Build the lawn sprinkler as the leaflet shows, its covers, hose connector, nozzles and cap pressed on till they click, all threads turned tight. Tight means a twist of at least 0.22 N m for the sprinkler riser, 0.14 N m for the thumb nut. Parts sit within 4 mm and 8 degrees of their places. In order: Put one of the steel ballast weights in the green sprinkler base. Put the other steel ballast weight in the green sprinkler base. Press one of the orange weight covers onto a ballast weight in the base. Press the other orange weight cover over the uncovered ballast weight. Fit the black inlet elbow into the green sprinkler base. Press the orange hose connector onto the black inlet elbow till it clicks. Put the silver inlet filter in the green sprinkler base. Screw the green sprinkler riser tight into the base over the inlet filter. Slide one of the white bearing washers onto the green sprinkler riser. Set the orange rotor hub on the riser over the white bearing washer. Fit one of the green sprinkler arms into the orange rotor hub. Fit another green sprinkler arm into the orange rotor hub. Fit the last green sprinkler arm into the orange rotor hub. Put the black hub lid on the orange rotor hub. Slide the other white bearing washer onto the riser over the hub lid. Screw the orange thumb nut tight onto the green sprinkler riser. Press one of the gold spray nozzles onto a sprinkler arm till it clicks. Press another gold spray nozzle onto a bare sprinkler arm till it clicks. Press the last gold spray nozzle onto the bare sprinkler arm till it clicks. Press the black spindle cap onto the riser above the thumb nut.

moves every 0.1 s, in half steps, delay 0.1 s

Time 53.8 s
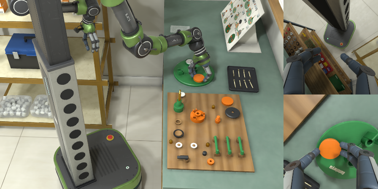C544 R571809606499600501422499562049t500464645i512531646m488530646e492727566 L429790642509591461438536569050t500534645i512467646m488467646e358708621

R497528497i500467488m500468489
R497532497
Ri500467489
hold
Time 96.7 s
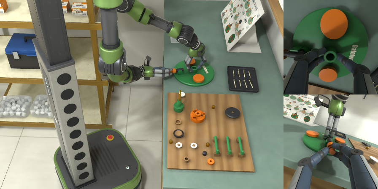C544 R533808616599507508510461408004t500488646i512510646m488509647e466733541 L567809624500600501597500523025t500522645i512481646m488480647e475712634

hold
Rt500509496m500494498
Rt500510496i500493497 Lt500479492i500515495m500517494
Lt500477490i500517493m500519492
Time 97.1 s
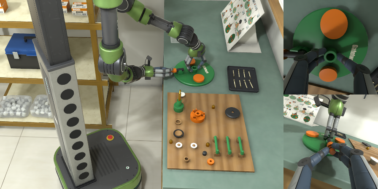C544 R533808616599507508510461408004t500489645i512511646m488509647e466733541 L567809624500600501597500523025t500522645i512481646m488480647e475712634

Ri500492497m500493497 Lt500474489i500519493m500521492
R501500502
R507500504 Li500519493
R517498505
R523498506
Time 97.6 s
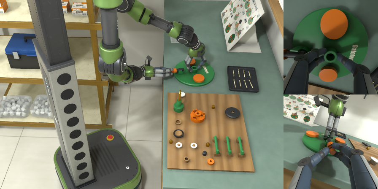C544 R534808617599506508510461408004t500489645i512511646m488509647e466733541 L567809624500600501597500523024t500522645i512481646m488480646e475712634

R529498508
R531498508
R533498509 Li500515494m500518493
R533498509t500510495i500493498m500491496 Lt500471487i500515493
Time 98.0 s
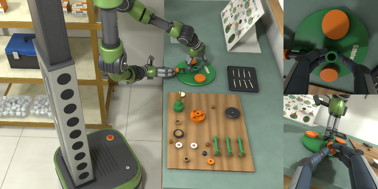C544 R537808617599506508510461408004t500489645i512511645m488509647e466733543 L568809624501600500597499523024t500525646i512485646m488483646e476711634

R531498508
R527498509
hold
R516498509501500502500
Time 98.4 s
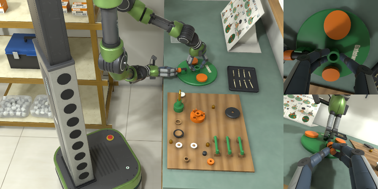C544 R540808617600506508509461408003t500491644i512512645m488510646e466733544 L569808624501600501597499523024t500530646i512490644m488488645e476711634

Li500509496
hold
hold
R505498505
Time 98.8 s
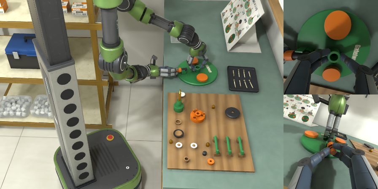C544 R540809618600507507509461408003t500491643i512512645m488510646e466733545 L569808624501600501597499523024t500531646i512491643m488488645e476711634

R497498503
R489498501 Lt500465487
R484498500
R478498498
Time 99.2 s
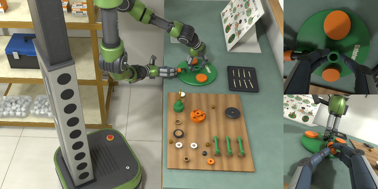C544 R539808618600507507509461408003t500491644i512512645m488510646e466733544 L568809624500600501597499523024t500529646i512490644m488487645e476711634

R476498498 Lt500468487i500512494m500515493
R476498496
R480498497t500507498i500493498m500493498 Lt500472489i500516493m500519492
R484498498t500506498i500494498m500494498
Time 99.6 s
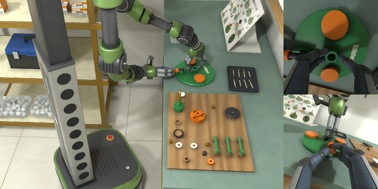C544 R536808617599507507510462408003t500491644i512512646m488509646e466733542 L567809623499600501597500523024t500525645i512486644m488483645e475712634

Rt500508497i500494498
Rt500509496i500493497m500493497
hold
hold
R498498499t500509496 L498498501500500500500t500474490i500518493m500521491
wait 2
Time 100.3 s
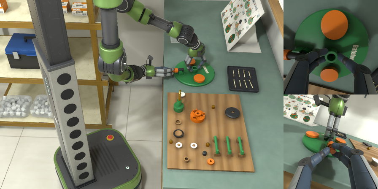C544 R535808617599507508510462408002t500491644i512511646m488508646e466733542 L566809623499600500597501523024t500524645i512485644m488482645e475712634

hold
L498498501500500500500
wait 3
R498498501
Rt500504498i500497499m500496499 Lt500487496i500509497m500511496
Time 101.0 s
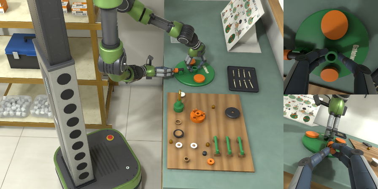C544 R535808617599507508510462408001t500491644i512511646m488508646e466733541 L566809623498600500597502523024t500525645i512485644m488482645e475712634

Rt500500501i500499500m500499500 Lt500501500i500501500m500501500
Rt500498500i500501500m500501500 Lt500501500i500499500m500499500
Rt500497500i500503500m500503500 Lt500502500i500498500m500497500
Rt500496499i500504499m500504499 Lt500503500i500496500m500496500
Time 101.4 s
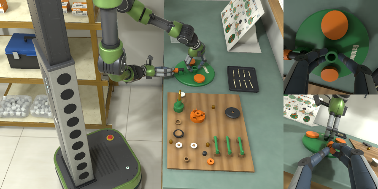C544 R535808617599507508510462408004t500489645i512512646m488509647e466733542 L566809623498600500597501523028t500527646i512484645m488481646e475712634

Rt500492500i500509500m500511500 Lt500506500i500489501m500491500
Rt500490501i500512501m500514500 Lt500505500i500487502m500491501
Ri500509501 Lt500501500i500491501
Rt500495501i500502501m500504500 L496498499
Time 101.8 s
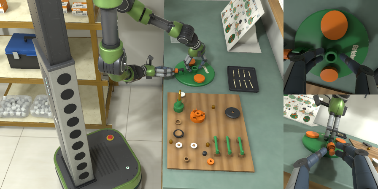C544 R535808617599507508510462408024t500481645i512522646m488520647e466733542 L567809624499600500597501523042t500532646i512473646m488472646e475712634

Ri500499500 Li500498500
R490496497 L498490499501500498500
R475492493 L499476502
R459486489 L499452502
